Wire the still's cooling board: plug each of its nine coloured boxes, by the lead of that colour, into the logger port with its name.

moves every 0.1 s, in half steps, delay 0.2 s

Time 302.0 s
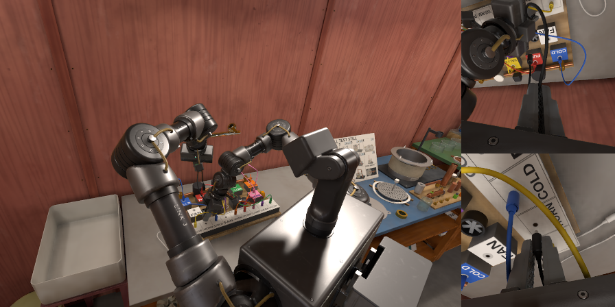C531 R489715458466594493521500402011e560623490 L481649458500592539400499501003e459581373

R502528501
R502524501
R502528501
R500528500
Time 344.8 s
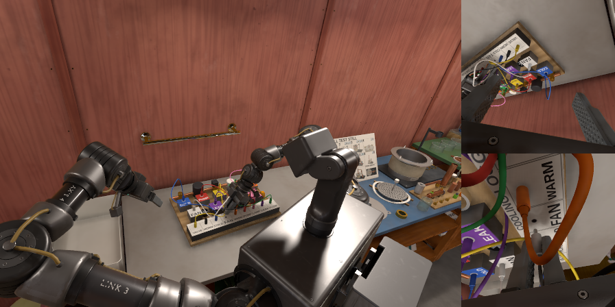C531 R511714469452584476544500410011e599630501 L442654413520584550407500537090e421604317

L487510480
hold
L500500500
L500498500500498500500
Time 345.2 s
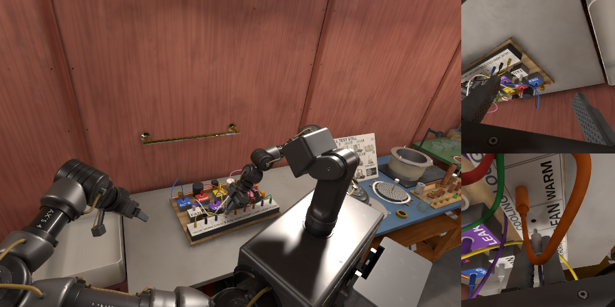C531 R511714469452584476544500410011e599630501 L435658403518585550406500534090e420608307

hold
hold
R500500500
R500508500
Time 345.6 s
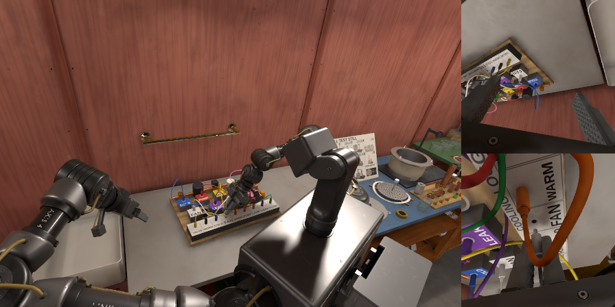C531 R511714469452584476544500410011e599630501 L435658403518585550406500533090e420608307

R500518500
R500526500
R500528500
R500526500
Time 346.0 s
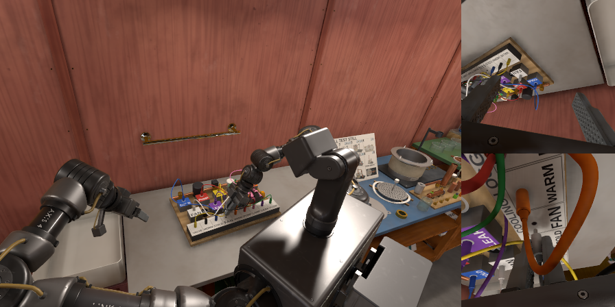C531 R511716469452584476545500410011e599632501 L436658403518585550406500533090e420608307

R501526498
R500528500
R500528500
R500530500
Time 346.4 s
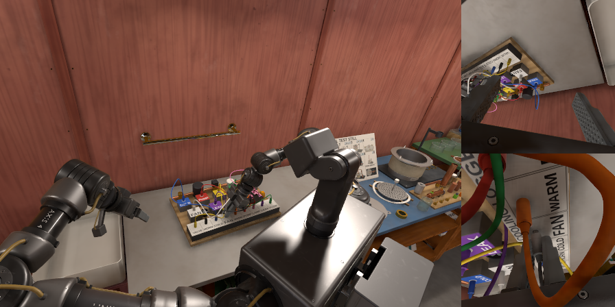C531 R511718469451584476544501410011e599633501 L436658403518585550406500533090e420608307

R500532500
R500534500
hold
hold
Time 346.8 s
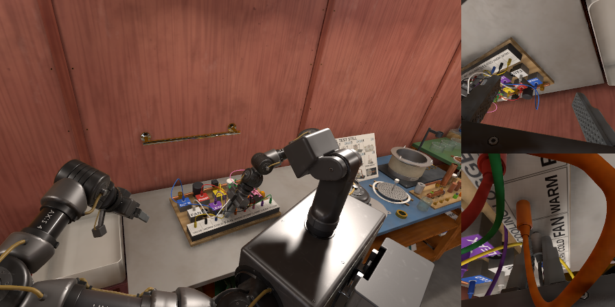C531 R511719469450583476544501410011e599634501 L436658402518585550406500533090e420608307

R500514500499500497529
R500504500
R498502499
hold
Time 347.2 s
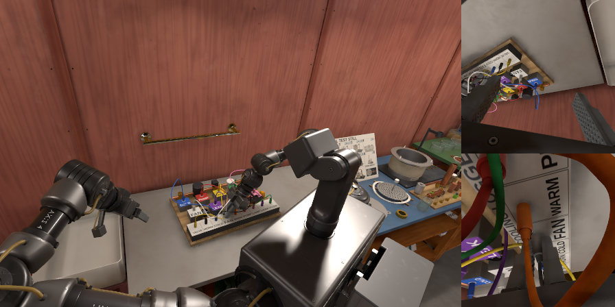C531 R511719469451584476545500410011e599635501 L436658402518585550406500533090e420608307

hold
hold
hold
hold
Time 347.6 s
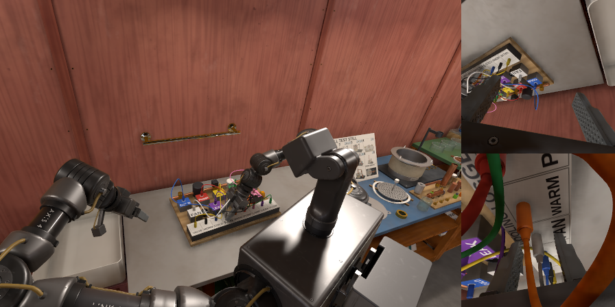C531 R510720469451584476545500410040e598634501 L435658403518585550406500533090e420608307

hold
hold
hold
R513466506503500495500
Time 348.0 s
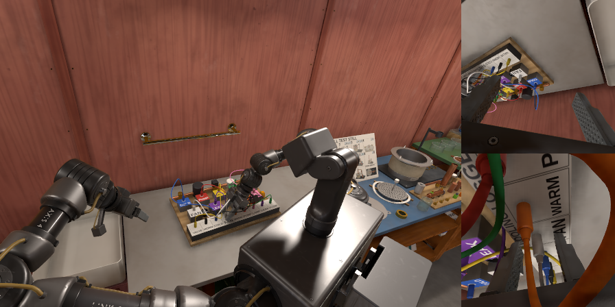C531 R510720469451584476545500410040e598634501 L435658403518585550406500533090e420608307

R523432512506500490500
R526400514507500485500e509416494
R526392512509500482500e500406488
R520384510510500480500e490398482
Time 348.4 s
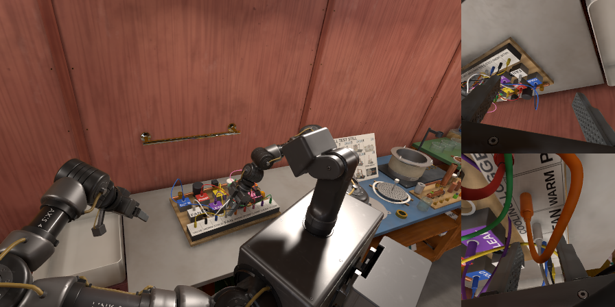C531 R514709470456587478545500410040e600626501 L436658403518585550406500533090e420608307

R516382508511500479500e482400477
R513382506510500476500e479398473
R513386506509500478500e476404466
R511404505509500482500
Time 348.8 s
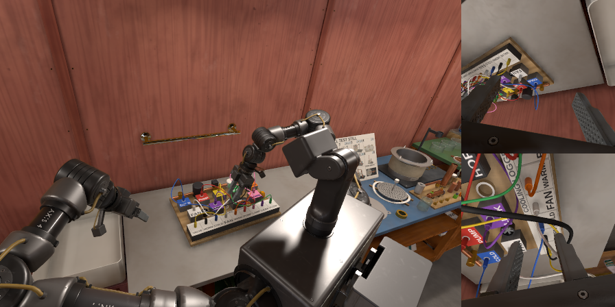C531 R517690472466593484544500410040e599611498 L435658403518585550406500533090e420608307

R510426504507500485500
R506458502
R503482502
R502498501501500498500
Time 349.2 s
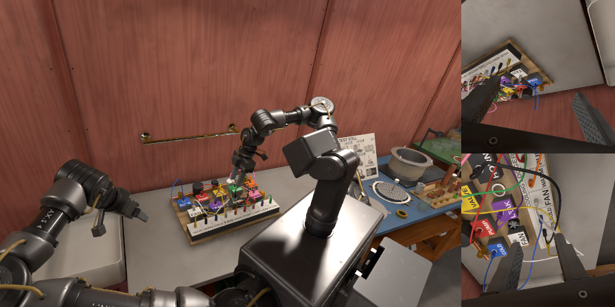C531 R519672473477597489545500410040e596596493 L435658403518585550406500533090e420608307

hold
hold
hold
R523504519500506500540 L512512522496512502520
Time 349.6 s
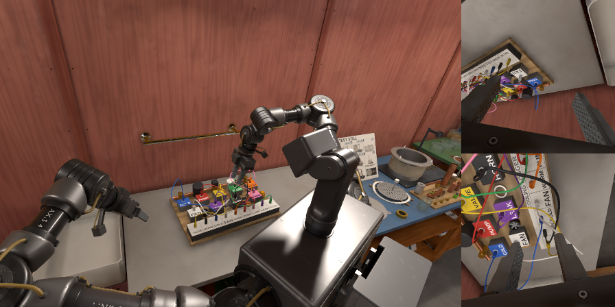C531 R519671473478597489545500410040e595594492 L436658403518585550406500533090e420608307

R549508543499512502540 L526526545494524506500
R574512563499518502540 L539536565490532508500
R585514572498520503540e596526509 L545538575489536510500e511486606
R586514571501522503540e597526504 L545540575489538510500e517484615
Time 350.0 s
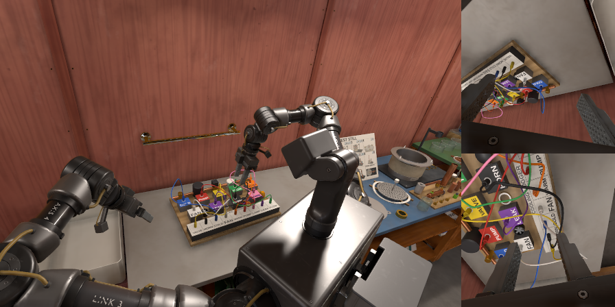C531 R525672478477597490540500408053e600596493 L438661408521587546409499542109e420608313

R585512568501522503536e597530500 L540540572489538510500
R585512568499522502500e590534495 L539542569489538510500
R584512569499522502500 L539540569489538510500
R586514571499522502500 L542540572489538510500
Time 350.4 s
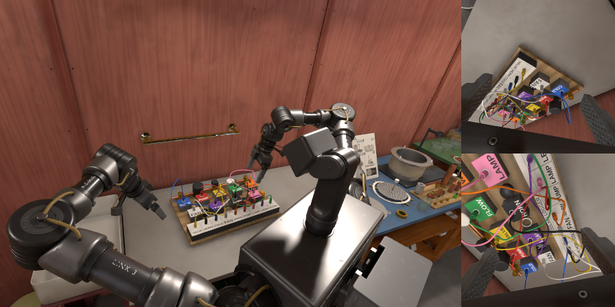C531 R542675491474596494526501404109e619601494 L446669422525591533423498564110e423605335

R586514571502522501500 L539538569489534510500
R583512567502520501500 L532532558493528507500
R578510563502520501500 L523524543494522506500
R564508552499516502500e545522486 L511512524498514503500
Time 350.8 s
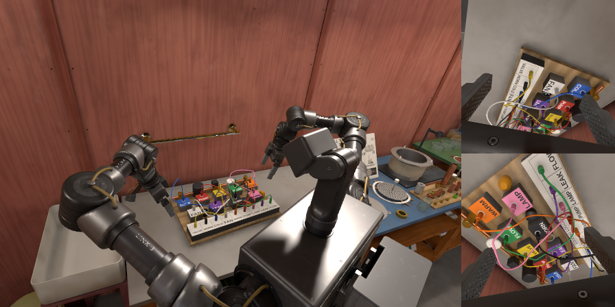C531 R558677505472596497512500401110e635609492 L454677436526595519441500581110e432605358

R548506540500512500500
R527502522 L498500499
R510500506501504498500
hold
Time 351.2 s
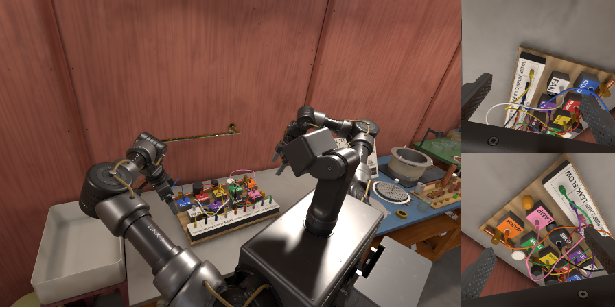C531 R570679515471596499502500400110e645614489 L457679441525596515448500586110e438605367

hold
hold
hold
hold
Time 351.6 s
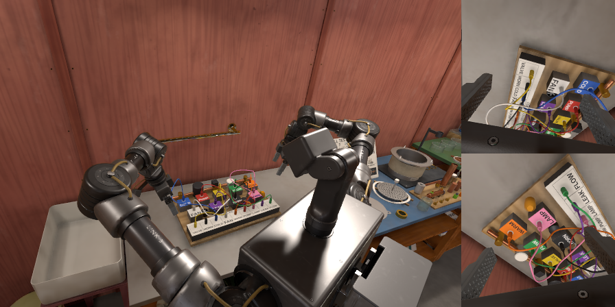C531 R571679515471596500501500400110e645615489 L456679440525595516448500585110e438605367

hold
hold
hold
R500500500
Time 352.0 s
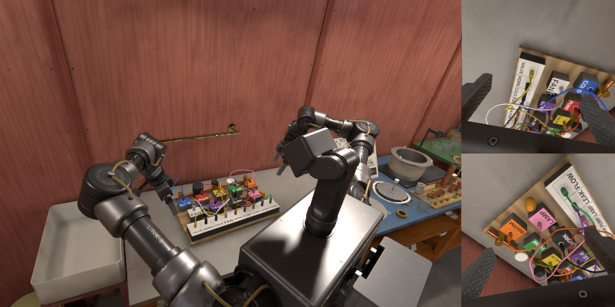C531 R571679515471596500501500400110e645614489 L456679440525595516448500585110e438605367

hold
hold
hold
hold
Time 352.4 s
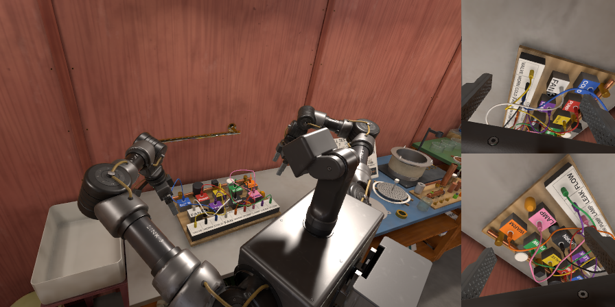C531 R571679515471596500501500400110e645614489 L456679440525595516448500585110e438605367

done
